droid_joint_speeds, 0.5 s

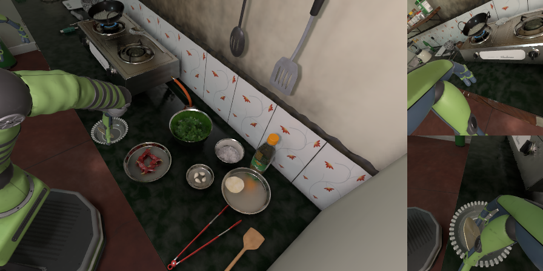R joints 103 15 70 126 -3 43 -59, 352 -426 51, -37 17 -91, 82 51 -24, 55, tips 15 -9 144, 15 88 144, 6 34 73. L joints -46 20 2 100 -50 56 68, 517 -65 297, 0 0 -100, -100 0 0, 118, tips 15 27 141, 23 -110 144, 6 -110 144. Torso joints 369. Camera -156 -846 780, 62 2 -78, 12 -99 7

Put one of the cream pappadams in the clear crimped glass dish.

[-0.07, 0.06, -0.08, 0.02, -0.07, -0.06, 0.04, 0.56, 0.000, 0.000, 0.000, 0.000, 0.000, 0.000, 0.000, 0.000, 0.000, 0.00, 0.00, 0.00, 0.00, 0.00, 0.00, 0.00, 0.00, 0.000, 0.000, 0.000, 0.000, 0.000, 0.000, 0.000, 0.000, 0.000, 0.000]
